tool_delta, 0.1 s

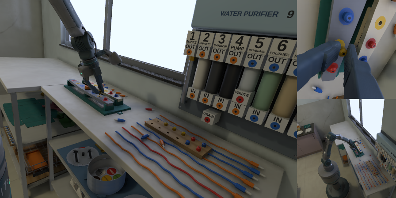R -205 275 824, 28 92 27, 64 -39 67, 12. Base. Camera 1197, 5 33 94, 99 -15 0

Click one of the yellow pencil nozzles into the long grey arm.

R499499503502501500495 B500500500
